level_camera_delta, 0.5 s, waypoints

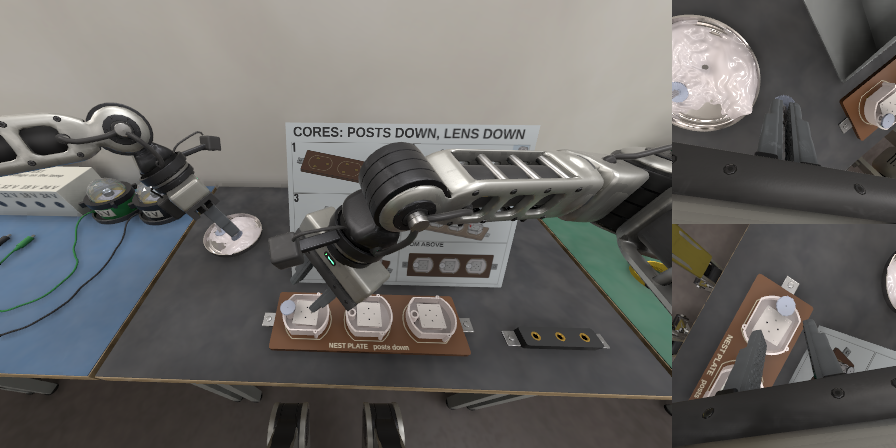R -40 304 161, -46 89 0, -61 -32 72, 38. L -207 319 300, 39 92 1, 64 -26 -73, 5. Base. Head 0 46. Camera 1215, 0 72 70, 100 0 0

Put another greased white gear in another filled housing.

R552481501500498573500 L603473423498500423495
